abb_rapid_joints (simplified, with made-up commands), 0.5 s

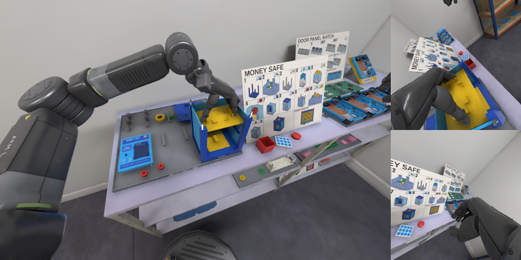R joints 131 69 -87 116 67 -92 61, 498 -352 303, 25 -9 -96, 91 -33 26, 20, tips 15 29 124, 21 64 125, 4 64 125, -13 65 121, -28 67 109. L joints 106 32 -78 99 95 -66 7, 501 11 182, -1 -2 -100, -47 88 -2, 96, tips 15 13 123, 21 -101 126, 4 -99 126, -12 -99 122, -27 -97 106. Torso joints 189. Base. Head 12 38. Camera 155 16 471, 67 16 -73, 20 -98 -3
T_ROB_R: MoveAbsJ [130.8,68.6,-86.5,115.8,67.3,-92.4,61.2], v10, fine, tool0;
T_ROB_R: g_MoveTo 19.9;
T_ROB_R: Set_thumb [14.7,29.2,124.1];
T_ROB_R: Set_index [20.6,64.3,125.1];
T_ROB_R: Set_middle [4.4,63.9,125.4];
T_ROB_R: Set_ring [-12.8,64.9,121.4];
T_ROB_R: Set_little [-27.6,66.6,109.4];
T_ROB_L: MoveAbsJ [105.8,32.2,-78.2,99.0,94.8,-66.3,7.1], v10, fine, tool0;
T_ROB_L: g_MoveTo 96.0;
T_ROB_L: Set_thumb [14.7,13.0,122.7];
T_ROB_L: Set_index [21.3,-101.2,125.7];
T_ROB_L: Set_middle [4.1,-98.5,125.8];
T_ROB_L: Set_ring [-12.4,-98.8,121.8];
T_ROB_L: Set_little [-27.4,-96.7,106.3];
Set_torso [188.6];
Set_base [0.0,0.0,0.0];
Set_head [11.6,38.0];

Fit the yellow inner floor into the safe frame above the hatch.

T_ROB_R: g_MoveTo 19.7;
T_ROB_R: Set_thumb [14.7,29.1,124.1];
T_ROB_R: Set_index [20.9,63.7,125.1];
T_ROB_R: Set_middle [4.4,63.4,125.4];
T_ROB_R: Set_ring [-12.7,65.0,121.4];
T_ROB_R: Set_little [-27.9,66.3,109.6];
T_ROB_L: MoveAbsJ [99.9,33.2,-80.6,101.7,89.0,-61.6,7.7], v150, fine, tool0;
T_ROB_L: g_MoveTo 82.4;
T_ROB_L: Set_thumb [14.5,-3.7,126.9];
T_ROB_L: Set_index [21.2,-93.5,127.4];
T_ROB_L: Set_middle [4.5,-93.6,126.3];
T_ROB_L: Set_ring [-12.8,-95.7,122.4];
T_ROB_L: Set_little [-27.6,-97.0,105.6];
